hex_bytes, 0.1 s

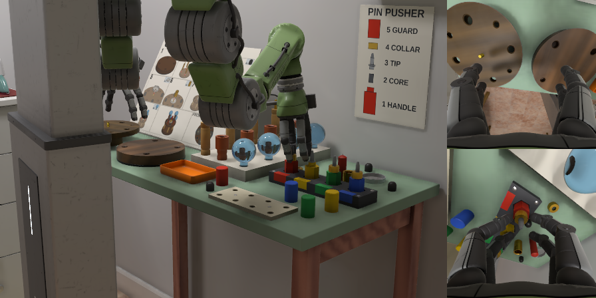R 174 378 1412, 14 99 -4, 26 0 96, 28, tips 18 -22 147, 18 22 147, -18 21 146, -18 -21 147. L -283 339 1710, 0 100 0, 77 0 -64, 126, tips 18 74 147, 18 -74 147, -18 -74 147, -18 74 147. Base. Camera 448, 0 25 97, 100 0 0

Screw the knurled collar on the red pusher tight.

80782C7FE7A4806565C78800800800800800800800800800800800800800800800800800800000800800800800800800800800800800800800800800800
